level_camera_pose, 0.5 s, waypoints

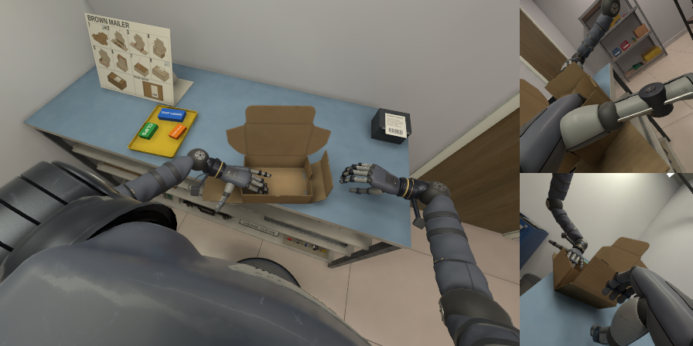R 295 598 300, -64 72 26, -67 -69 26, 48, tips 15 15 124, 21 78 125, 4 78 125, -12 79 121, -27 81 109. L -33 674 304, 41 91 -10, -88 42 24, 84, tips 122 -2 32, 15 -99 125, 3 -104 126, -12 -99 122, -40 -123 85. Base. Head 26 60. Camera 1465, 0 87 50, 100 0 0
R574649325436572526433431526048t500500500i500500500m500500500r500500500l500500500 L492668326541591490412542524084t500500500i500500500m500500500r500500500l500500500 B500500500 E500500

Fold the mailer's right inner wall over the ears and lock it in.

R556643327432572512429431512048r500499500 L491670326539591490412541523070t500502499i498507501m501503501
